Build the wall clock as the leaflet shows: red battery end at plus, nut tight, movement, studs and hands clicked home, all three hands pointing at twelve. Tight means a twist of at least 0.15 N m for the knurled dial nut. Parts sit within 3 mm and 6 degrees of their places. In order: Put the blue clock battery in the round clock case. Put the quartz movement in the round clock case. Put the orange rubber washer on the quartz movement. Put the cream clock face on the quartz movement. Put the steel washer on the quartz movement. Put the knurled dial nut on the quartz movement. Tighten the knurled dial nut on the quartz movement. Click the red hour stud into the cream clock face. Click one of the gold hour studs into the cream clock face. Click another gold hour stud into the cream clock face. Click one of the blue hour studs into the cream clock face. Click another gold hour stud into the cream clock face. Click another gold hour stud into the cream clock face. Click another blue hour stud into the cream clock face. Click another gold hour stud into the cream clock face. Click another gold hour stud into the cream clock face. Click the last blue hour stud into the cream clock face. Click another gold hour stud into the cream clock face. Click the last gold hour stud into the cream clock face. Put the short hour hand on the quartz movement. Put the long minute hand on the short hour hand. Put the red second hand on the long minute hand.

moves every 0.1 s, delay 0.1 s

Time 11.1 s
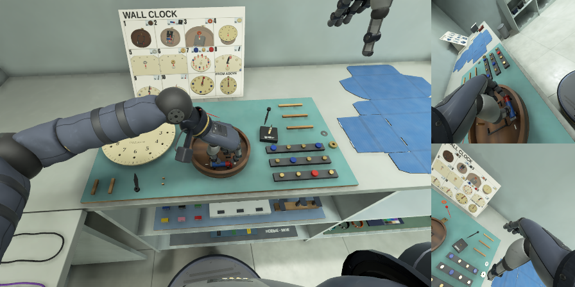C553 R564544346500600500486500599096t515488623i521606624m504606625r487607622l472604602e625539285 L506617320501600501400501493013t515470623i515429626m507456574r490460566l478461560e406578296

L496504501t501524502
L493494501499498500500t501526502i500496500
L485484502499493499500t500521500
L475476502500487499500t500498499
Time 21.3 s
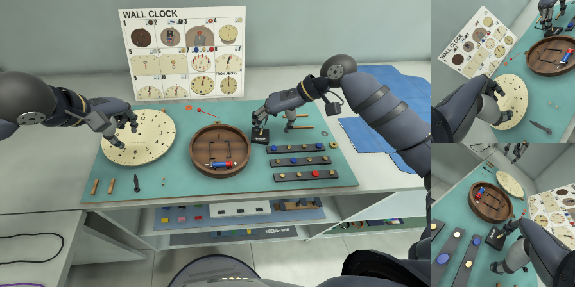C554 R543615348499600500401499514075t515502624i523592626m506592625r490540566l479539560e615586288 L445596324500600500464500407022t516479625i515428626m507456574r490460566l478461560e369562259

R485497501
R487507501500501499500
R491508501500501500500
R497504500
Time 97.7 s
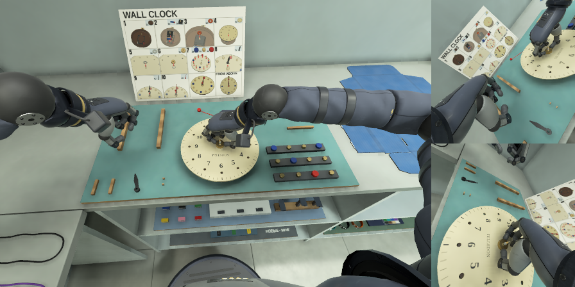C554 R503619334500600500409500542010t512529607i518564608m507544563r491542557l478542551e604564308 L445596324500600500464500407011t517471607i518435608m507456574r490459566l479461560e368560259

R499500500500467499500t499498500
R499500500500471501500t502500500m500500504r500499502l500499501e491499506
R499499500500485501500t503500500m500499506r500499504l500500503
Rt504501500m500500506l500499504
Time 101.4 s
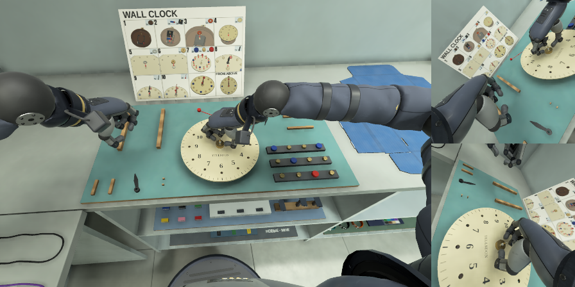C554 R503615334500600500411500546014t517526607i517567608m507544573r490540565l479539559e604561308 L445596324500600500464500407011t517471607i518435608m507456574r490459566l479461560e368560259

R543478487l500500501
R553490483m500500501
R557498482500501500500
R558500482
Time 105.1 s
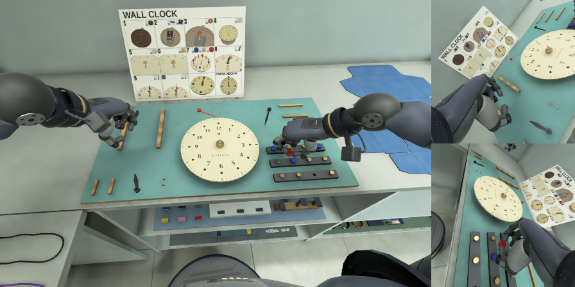C554 R549616327500600500412500547004t518532607i519559609m507544566r491540558l479539553e634555266 L445596324500600500464500407011t517471607i518435608m507456574r490459566l479461560e368560259

R444497534
R445497535m500501499r500501499l500501499
R448499533
R451499532
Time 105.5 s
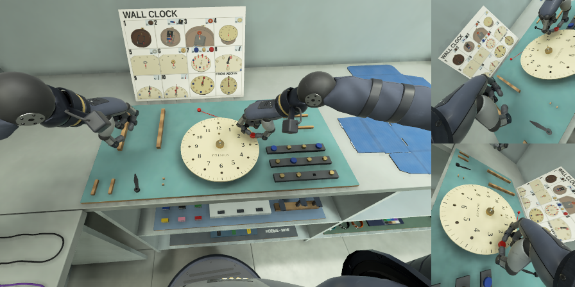C554 R525615342500600499412500547004t518532607i519559609m507544563r490541557l478541551e620557294 L445596324500600500464500407011t517471607i518435608m507456574r490459566l479461560e368560259

R456499528r500502499l500501499
R463500524
R472502518e471501520
R480504513e480500513
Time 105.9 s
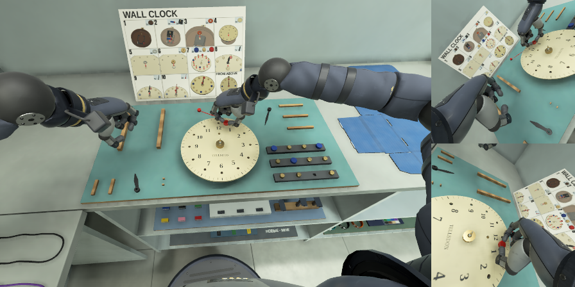C554 R507615353500600499412500547004t518532607i519559609m507545563r490543556l478542550e603559309 L445596324500600500464500407011t517471607i518435608m507456574r490459566l479461560e368560259

R490504508
R497502503
hold
R500500500
R500500500
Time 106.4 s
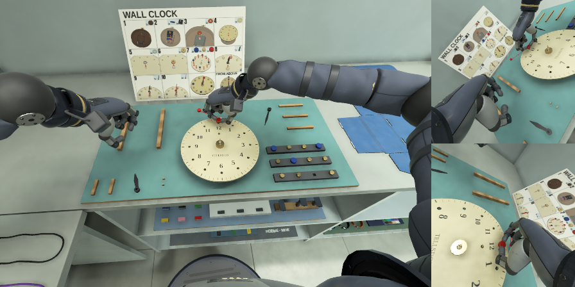C554 R503616356500600500412500548004t518532607i519559609m507545563r490543555l478542550e597559313 L445596324500600500464500407011t517471607i518435608m507456574r490459566l479461560e368560259

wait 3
R500501500
R499502501
R499504500
R500506500
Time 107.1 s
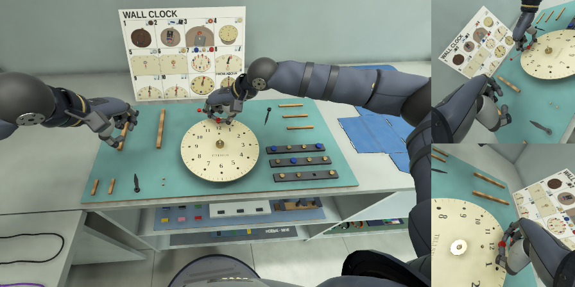C554 R502617356500600500412500548004t518532607i519559609m507545563r490543555l478542550e596560313 L445596324500600500464500407011t517471607i518435608m507456574r490459566l479461560e368560259

hold
hold
R500500500
hold
R500501500t502513493i502486491l500500501
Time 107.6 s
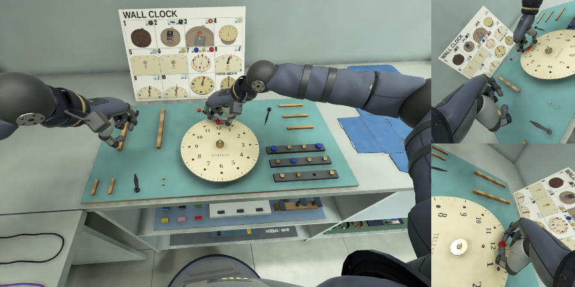C554 R502618356500600500412500547004t518532607i519559609m507545563r490543555l478542550e596561313 L445596324500600500464500407011t517471607i518435608m507456574r490459566l479461560e368560259

R500507500t503519489i504481487r500500501
R500512500i503480486
R501512499t503520488
Rr500500499
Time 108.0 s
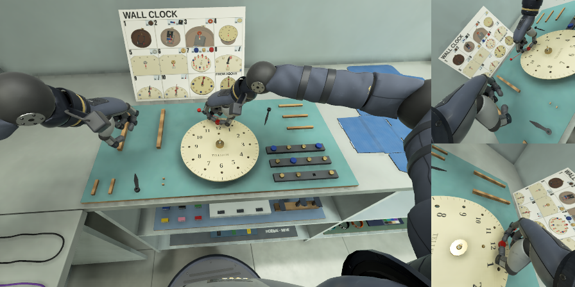C553 R502619357499600501412499548005t518532607i518559608m507545563r490543556l478542551e596561314 L445596324500600500464500407011t517471607i518435608m507456574r490459566l479461560e368560259

Rt502520488
hold
hold
R501504499t501516492i503484491
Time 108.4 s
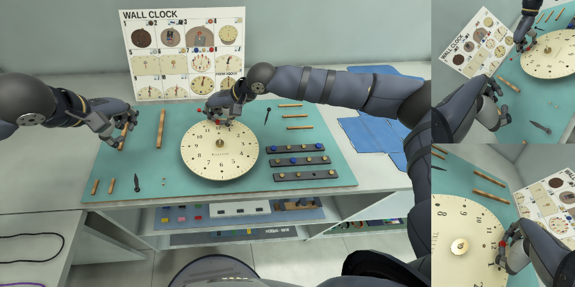C553 R502619357499600501412499548005t518532606i518560608m507545563r490543556l478542551e596561314 L445596324500600500464500407011t517471607i518435608m507456574r490459566l479461560e368560259

R501499499t500506498i501494498
R501498500499500499500t500499500i500501500
R502497499t500497500i499502500
R509490493500501500500t500496501i499504500
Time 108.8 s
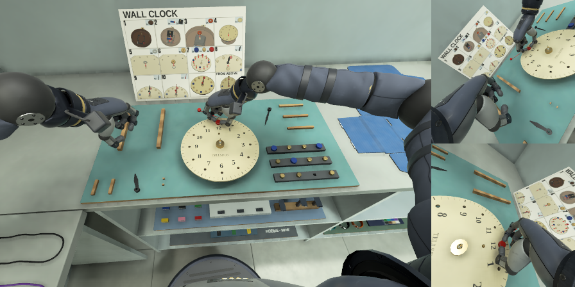C554 R502619356500600500412500548005t518532607i518559609m507545563r490543556l478542551e596561313 L445596324500600500464500407011t517471607i518435608m507456574r490459566l479461560e368560259

R519485485500502500500t500497500
R533490474500503500500t500500499
R545498466500504500500i500501499m500499505r500499502l500499501e544494466
R551503462500505500500m500500506r500498506l501497503e546495458
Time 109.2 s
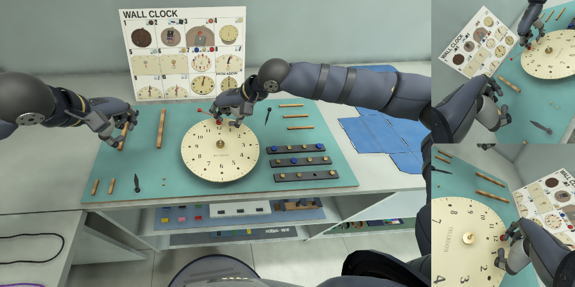C554 R510615350500600500413500550010t518529607i518564609m507545563r490543556l478542551e605559307 L445596324500600500464500407011t517471607i518435608m507456574r490459566l479461560e369560259

R551505461500505500500t499500500m500500506r500498504l501497504e544497452
R548505462499505500500m500500506r500497504l501499505e541497448
R545505465499504500500r500498504e534494448
R538509470499503499500m499500503l500501503e526496454
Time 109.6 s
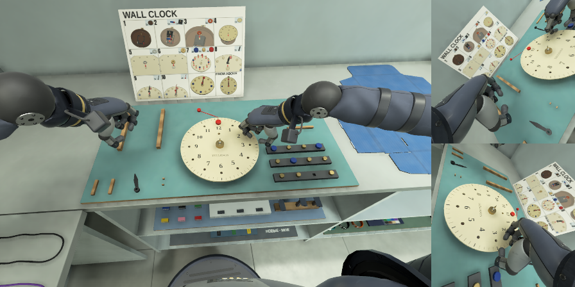C554 R532616334500600501417499556010t518529606i517565608m507544571r490540561l478539556e624557287 L445596324500600500464500407011t517471607i518435608m507456574r490459566l479461560e368560259

R530513477499503499500l500500502
R519519486499502500500m500500501r500501501
R508520494500501500500r500501501
R503514499r500501501l501500501
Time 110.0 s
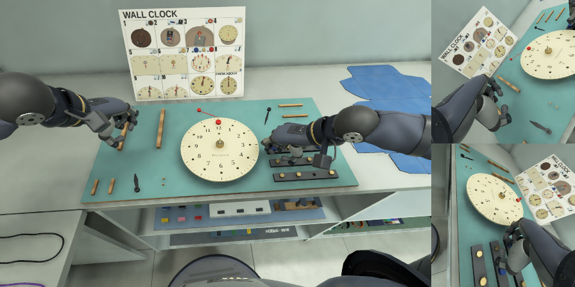C553 R545621324500600500420500560010t517529606i518565608m506544573r490539564l478539559e632556271 L445596324500600500464500407011t517471607i518435608m507456574r490459566l479461560e368560259

R501506500r500500501
R500502500
hold
hold
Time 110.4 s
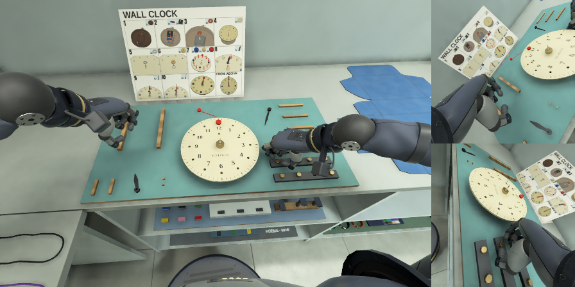C554 R546625323500600500420500560010t517529606i518565608m506544574r490540565l479539560e633557271 L445596324500600500464500407011t517471607i518435608m507456574r490459566l479461560e368560259

hold
R499500500t500505500i501495500
R499501500
Ri500495500
Ri500495500
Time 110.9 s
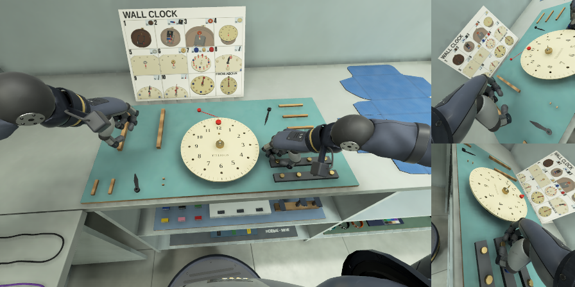C554 R545626324500600500420500560004t517533606i518561608m506544574r490540566l479539560e632557271 L445596324500600500464500407011t517471607i518435608m507456574r490459566l479461560e368560259

Rt500496500i500495500
Rt500498500i500499499
Rt501503498i501497497m500500499r500501499l500500499
Rt501509496i502493495m500500497r500500497l500500497
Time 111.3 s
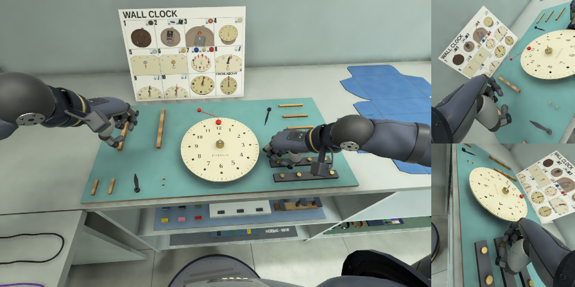C554 R545626324500600500420500560004t517531606i518557608m507544574r490540566l479539560e632557271 L445596324500600500464500407011t517471607i518435608m507456574r490459566l479461560e368560259

Rt501510495i502491495
R500498500m500500497r500500497l501500497
R500490499t500510496i501489494m500500497r500500497
R497481501m500500497l500500498
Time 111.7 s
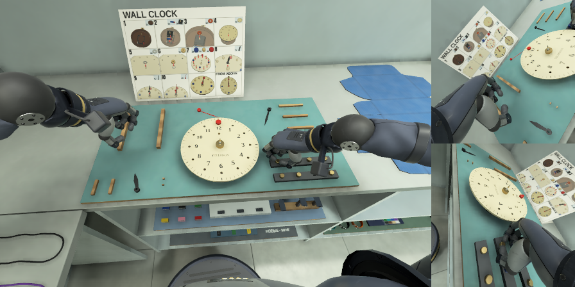C554 R545625323500600500420500560001t518534605i519557608m507544570r491540562l479539556e632557271 L445596324500600500464500407011t517471607i518435608m507456574r490459566l479461560e368560259

R486477507500501500500t501509496m500500497r499500497l500500498
R472478515m500500497l500500498
R458487523499501500500
R448495529499502500500m500500497r500501498l500501498e464504559
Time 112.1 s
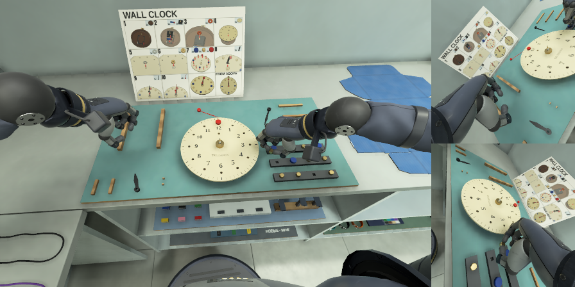C553 R539617327500600500421500561001t518534606i518557608m507544567r490540559l479539554e630556278 L445596324500600500464500407011t517471607i518435608m507456574r490459566l479461560e368560259

R444498531
R445498530501502500500
R448499528m500501499r500501499l500501499
R451499526
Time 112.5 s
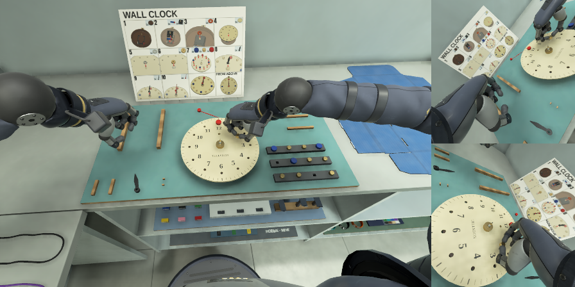C554 R514615341500600499422501563001t518534606i518557608m507544564r490541557l478540552e612559301 L445596324500600500464500407011t517471607i518435608m507456574r490459566l479461560e368560259

R457500523501501500500e458501529
R463500520r500502499l500501499
R472502516501501500500
R480504511
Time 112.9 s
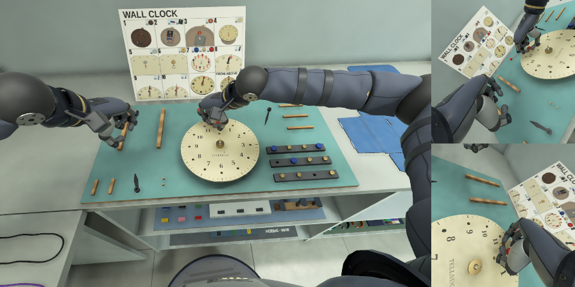C554 R496615350501600499423501564002t518534606i518557608m507545563r490542556l478542551e594560314 L445596324500600500464500407011t517471607i518435608m507456574r490459566l479461560e368560259

R489504506500501501500
R496502503
hold
R500500500
